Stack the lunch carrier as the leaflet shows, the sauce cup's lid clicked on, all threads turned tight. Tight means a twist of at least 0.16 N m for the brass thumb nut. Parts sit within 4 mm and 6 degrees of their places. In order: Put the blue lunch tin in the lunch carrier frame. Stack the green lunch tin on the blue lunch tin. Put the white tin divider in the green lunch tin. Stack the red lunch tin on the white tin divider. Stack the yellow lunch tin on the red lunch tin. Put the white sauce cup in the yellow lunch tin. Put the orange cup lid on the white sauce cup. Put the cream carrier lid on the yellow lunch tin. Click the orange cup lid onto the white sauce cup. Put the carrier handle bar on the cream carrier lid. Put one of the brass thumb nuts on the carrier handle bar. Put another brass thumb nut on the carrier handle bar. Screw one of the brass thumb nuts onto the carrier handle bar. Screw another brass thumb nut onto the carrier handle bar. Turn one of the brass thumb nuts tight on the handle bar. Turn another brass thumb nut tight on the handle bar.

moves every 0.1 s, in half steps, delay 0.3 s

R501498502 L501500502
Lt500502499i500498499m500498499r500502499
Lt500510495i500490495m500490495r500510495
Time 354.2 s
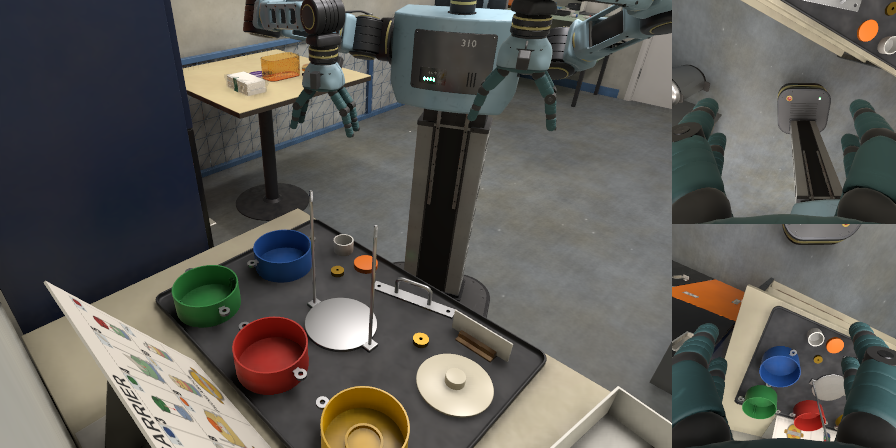C534 R491596498500600500593500463112t519434631i519566631m481566631r481434631e454552564 L576575454500600500407500537112t519566631i519434631m481434631r481566631e646534482

Lt500520489i500480489m500480489r500520489
Lt500524484i500476484m500476484r500524484
Lt500518487i500480486m500480486r500520486
Lt500510492
hold
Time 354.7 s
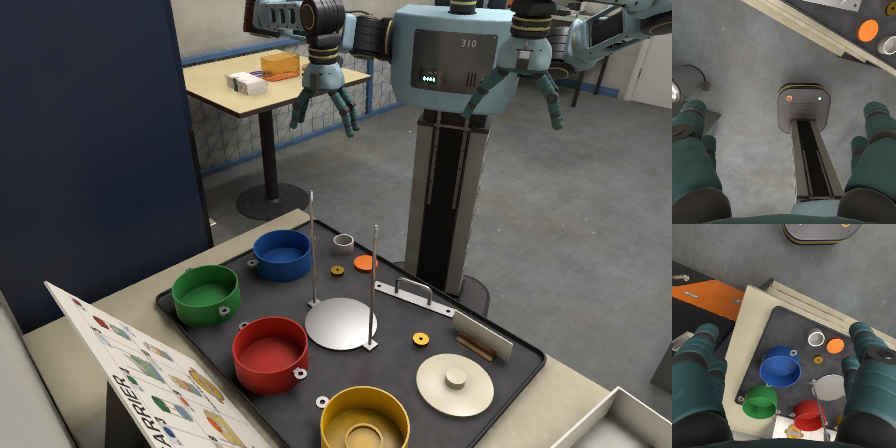C534 R491596498500600500593500463112t519434631i519566631m481566631r481434631e454552564 L576575454500600500407500537112t519585621i519417622m481417622r481583622e646534482

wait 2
Rt500498499i500503499m500503499r500497499
Rt500490495i500511495m500511495r500489495
Rt500480489i500520489m500520489r500480489
Rt500476484i500524484m500524484r500476484
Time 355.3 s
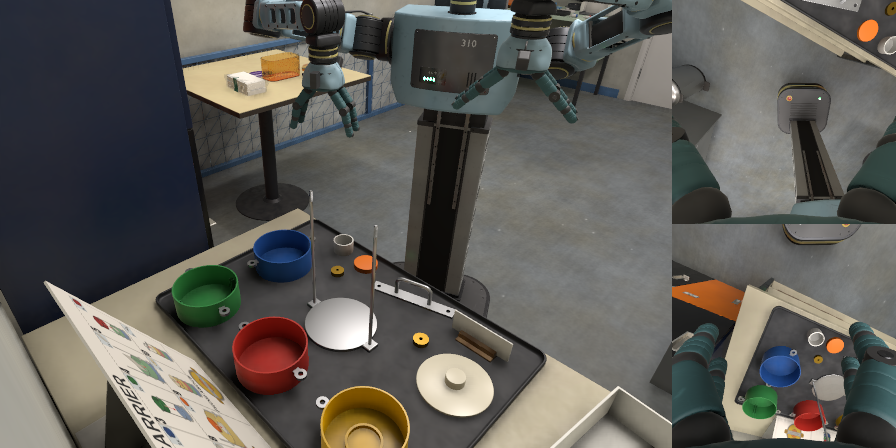C534 R491596498500600500593500463112t519434631i519566631m481566631r481434631e454552564 L576575454500600500407500537112t519595613i519405613m481405613r481595613e646534482

Rt500482487i500519486m500519486r500481486
hold
hold
Rt500499499
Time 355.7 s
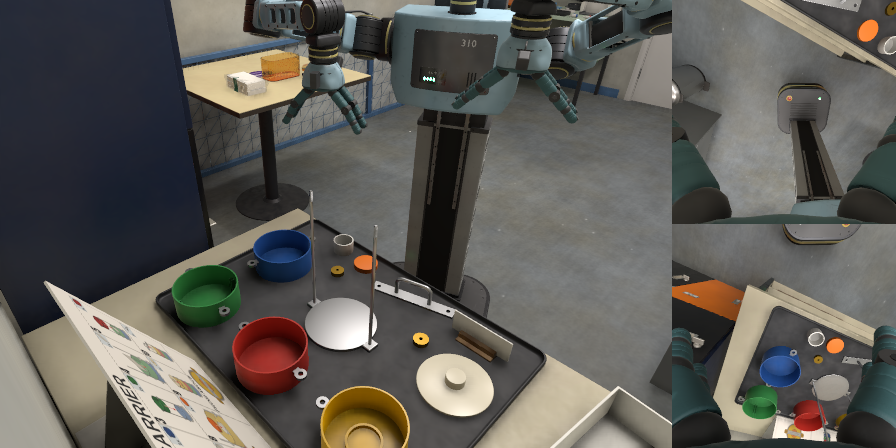C534 R491596498500600500593500463112t519409616i519589618m481589618r481411618e454552564 L576575454500600500407500537112t519595613i519405613m481405613r481595613e646534482

hold
Ri500501499m500501499r500499499 B503501498
B509505492
B518510483
L502502495 B528515474
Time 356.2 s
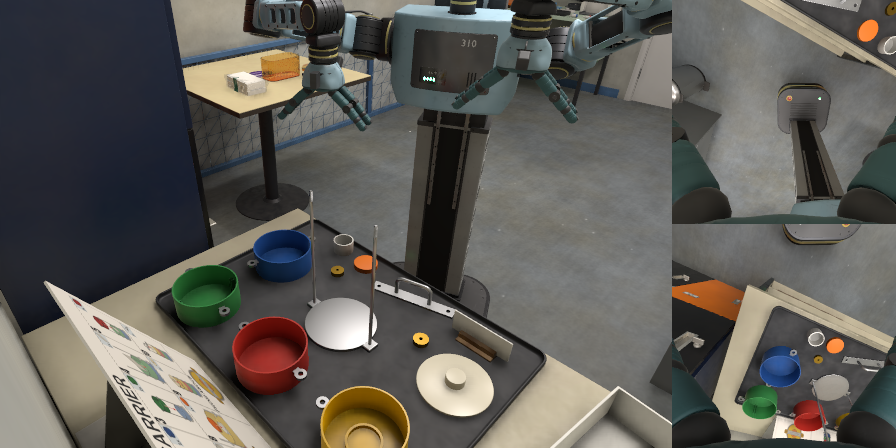C534 R491596498500600500593500463112t519406613i519594613m481594613r481406613e454552563 L576575454500600500407500537112t519595613i519405613m481405613r481595613e645534481

B537519467
R502502495 B544522461
B549525457
B553527453
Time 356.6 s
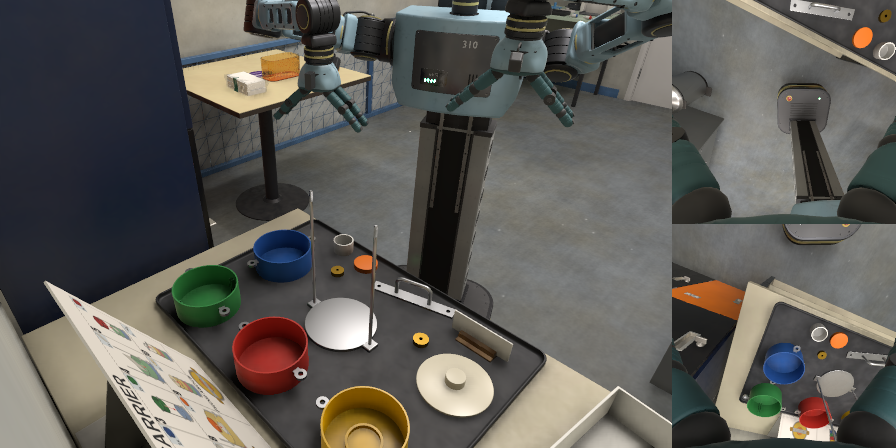C534 R488596494500600500591500458112t519406613i519594613m481594613r481406613e454552560 L569575444500600500409500542112t519595613i519405613m481405613r481595613e640534464

B556528450
B557528449
B555527450
B553526453
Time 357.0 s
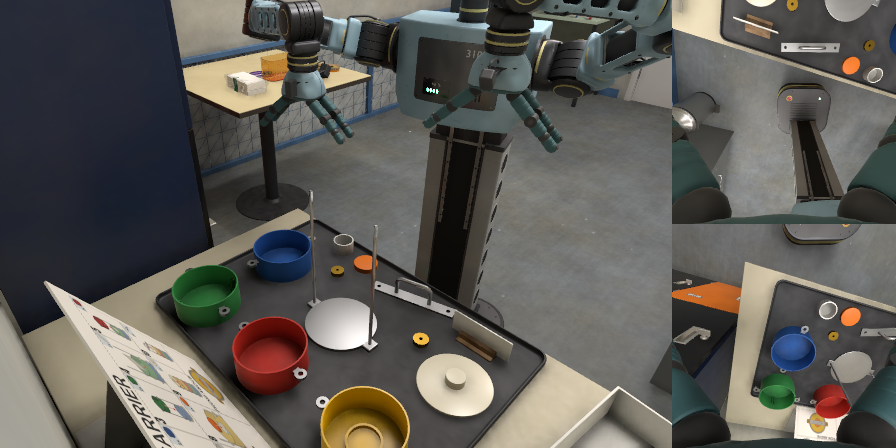C534 R479597482500600500584500446112t519406613i519594613m481594613r481406613e455552552 L554575422500600500416500554112t519595613i519405613m481405613r481595613e625534432

B549524457
B543521462
B535518468
B527514475
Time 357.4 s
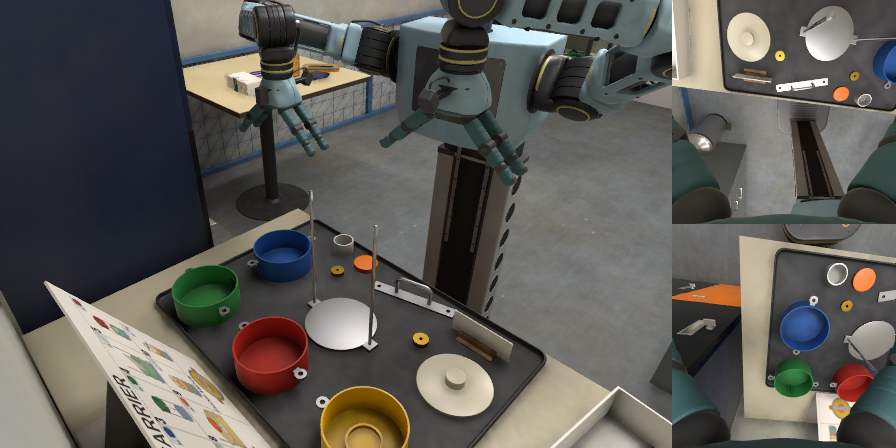C534 R468597471500600500575500434112t519406613i519594613m481594613r481406613e454552545 L533575401500600500424500566112t519595613i519405613m481405613r481595613e606534401

B518510483
B509505492
hold
hold
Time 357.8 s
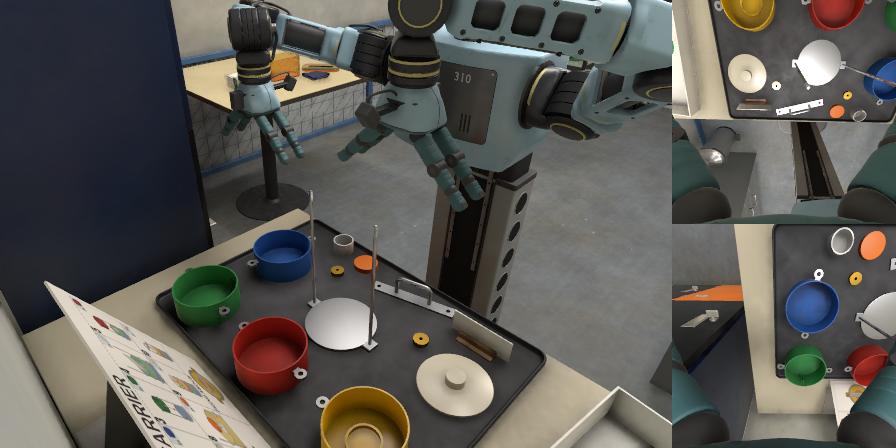C534 R460597465500600500569500428112t519406613i519594613m481594613r481406613e453552541 L519575390500600500431500572112t519595613i519405613m481405613r481595613e594533386

hold
hold
hold
hold
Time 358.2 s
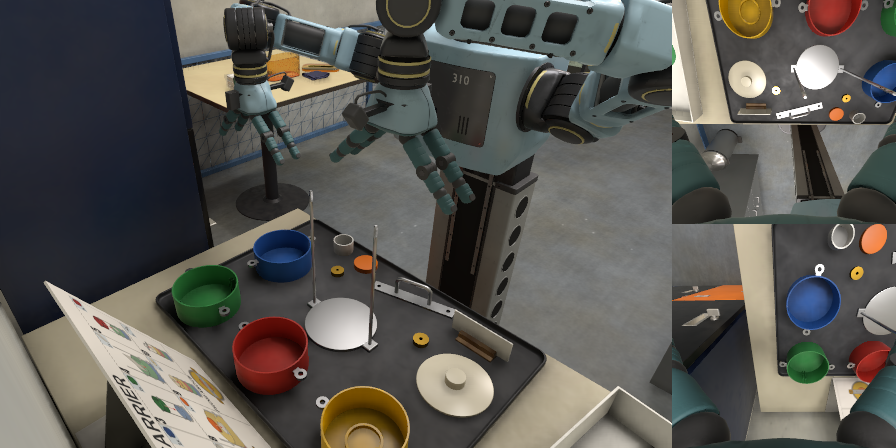C534 R460596466500600500569500427112t519406613i519594613m481594613r481406613e453552541 L518575390500600500431500573112t519595613i519405613m481405613r481595613e593534385

hold
hold
R509516495500492500500t500509506i500491506m500491506r500509506
R512538487500482500500t500513509i500487509m500487509r500513509
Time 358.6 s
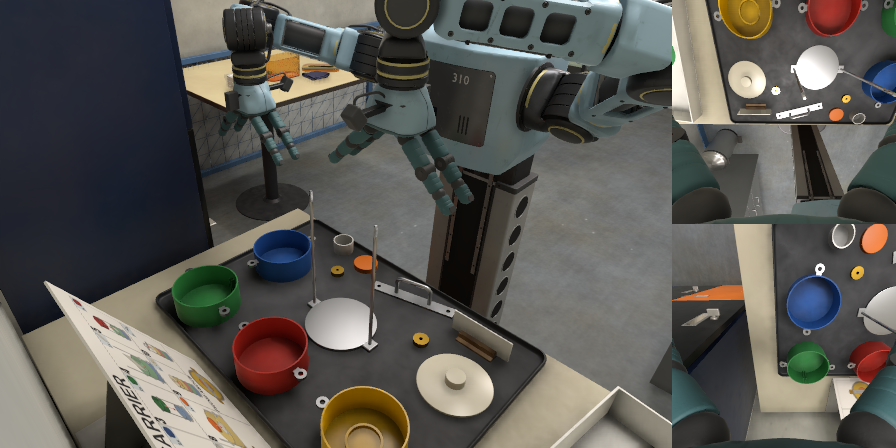C534 R460597465500600500569500427112t519406613i519594613m481594613r481406613e453552541 L517575389500600500431500572112t519595613i519405613m481405613r481595613e593534385

R521564475500468500500t500513508i500487508m500487508r500513508
R525582470500460500500t500512508i500488508m500488508r500512508
R530592466498454501500t500511507i500489507m500489507r500511507
R530596466498452501500t500503502i500495503m500495503r500505503
